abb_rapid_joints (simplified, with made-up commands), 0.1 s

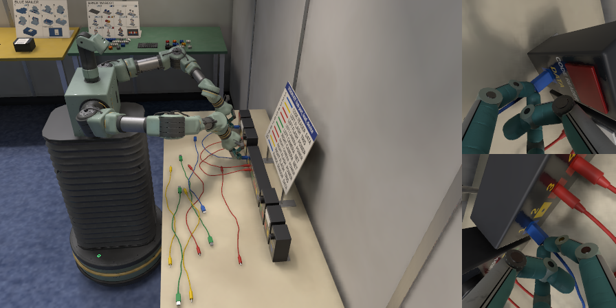R joints 104 29 -122 88 -120 53 52, 673 -172 59, 53 8 -84, -84 -5 -54, 21, tips 0 28 102, 5 12 146, -8 11 146. L joints 99 19 -114 84 -131 69 59, 672 100 57, 53 2 -85, 85 4 53, 21, tips 0 -29 102, 7 -11 145, -6 -12 145. Torso joints 294. Base. Camera 403 -1555 1127, 12 79 -60, 99 -13 4
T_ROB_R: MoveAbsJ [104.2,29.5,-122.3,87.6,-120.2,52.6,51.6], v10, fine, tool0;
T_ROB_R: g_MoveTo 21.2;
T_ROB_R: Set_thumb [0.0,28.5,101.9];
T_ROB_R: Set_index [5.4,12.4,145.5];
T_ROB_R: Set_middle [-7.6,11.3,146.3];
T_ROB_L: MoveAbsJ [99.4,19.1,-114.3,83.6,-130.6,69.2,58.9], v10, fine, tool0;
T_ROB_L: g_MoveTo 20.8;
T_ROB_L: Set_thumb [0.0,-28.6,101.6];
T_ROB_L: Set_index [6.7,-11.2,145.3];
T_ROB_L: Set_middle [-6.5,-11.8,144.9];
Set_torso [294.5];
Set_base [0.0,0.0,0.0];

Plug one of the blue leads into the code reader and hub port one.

T_ROB_R: MoveAbsJ [103.3,28.6,-121.9,84.6,-119.4,51.6,50.0], v150, fine, tool0;
T_ROB_R: g_MoveTo 7.3;
T_ROB_R: Set_thumb [0.0,28.5,101.2];
T_ROB_R: Set_index [-3.3,2.3,139.8];
T_ROB_R: Set_middle [1.4,4.3,141.3];
T_ROB_L: MoveAbsJ [98.6,18.4,-114.1,80.4,-130.3,67.9,57.4], v150, fine, tool0;
T_ROB_L: g_MoveTo 7.0;
T_ROB_L: Set_thumb [0.0,-28.6,102.6];
T_ROB_L: Set_index [-1.3,-3.3,140.3];
T_ROB_L: Set_middle [1.5,-2.8,139.9];
Set_base [-0.1,0.0,0.0];
